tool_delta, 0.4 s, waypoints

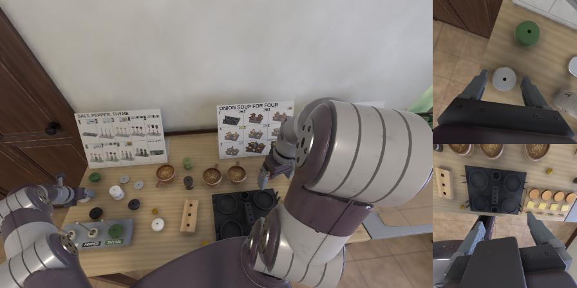R 194 532 323, 1 100 0, 92 -1 38, 94. L -629 815 402, -11 90 41, 96 0 27, 73. Base. Head -22 48. Camera 1705, 0 74 67, 100 0 0

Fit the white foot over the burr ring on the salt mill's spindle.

R500500500 L495500509500500500500 B500500500
